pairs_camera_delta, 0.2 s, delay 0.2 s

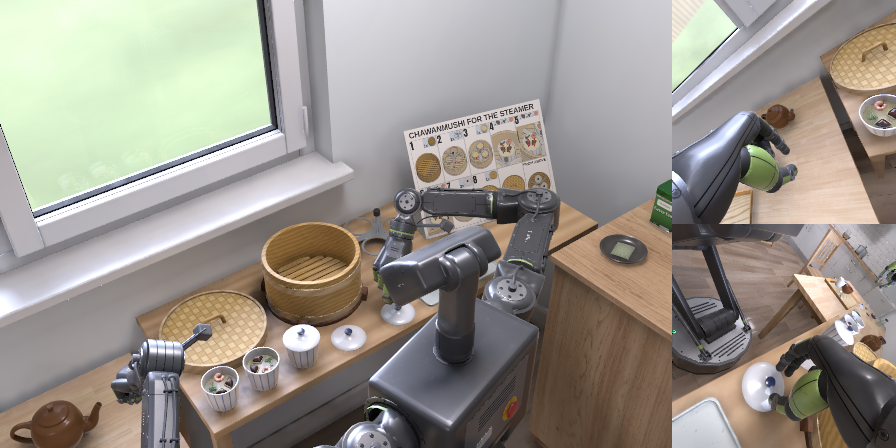R 148 167 1774, 5 81 59, -44 55 -71, 32, tips 15 24 125, 24 70 126, 6 71 126, -10 40 66, -22 39 59. L -341 332 1376, 5 80 60, 76 36 -55, 7, tips 15 -31 124, 15 -62 126, 7 -44 74, -10 -40 66, -21 -39 59. Base. Camera 1263, -5 -80 -60

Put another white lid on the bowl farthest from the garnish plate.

R: position x=+0 y=+8 z=+2 rotation rx=+0.2 ry=-0.1 rz=-0.7 grip=-1 thumb thumb_x=+0 thumb_y=+0 thumb_z=+0 middle middle_x=+0 middle_y=+0 middle_z=+0 ring ring_x=+0 ring_y=+0 ring_z=+0 little little_x=+0 little_y=+0 little_z=+0 | L: position x=+0 y=+0 z=+0 grip=-1 thumb thumb_x=+0 thumb_y=+0 thumb_z=+0 index index_x=-1 index_y=+0 index_z=-1 middle middle_x=+0 middle_y=+0 middle_z=+0 ring ring_x=+0 ring_y=+0 ring_z=-1 little little_x=-1 little_y=+0 little_z=+0 | base forward=+0 left=+0 turn_left=+0.0
